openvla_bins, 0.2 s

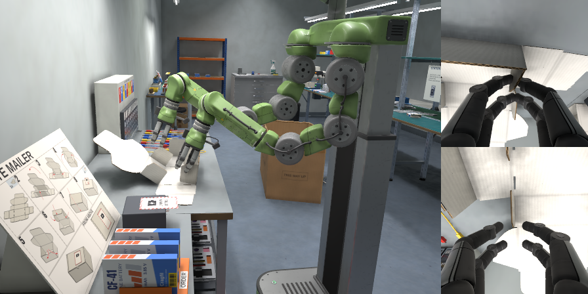R -256 -24 1483, -36 90 22, 3 25 -97, 31, tips 19 -26 146, 18 21 146, -18 21 145, -18 -21 146. L -138 72 1301, -43 88 19, 11 27 -96, 0, tips 18 4 146, 18 -8 146, -18 -3 145, -18 6 145. Base. Camera 478, 3 -97 -26

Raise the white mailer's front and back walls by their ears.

125 138 130 129 128 130 73 128 126 129 128 134 129 128 134 129 128 122 129 128 128 128 128 128 128 0 128 128 128 128 128 128 128 128 128 128 128 128 128 128 128
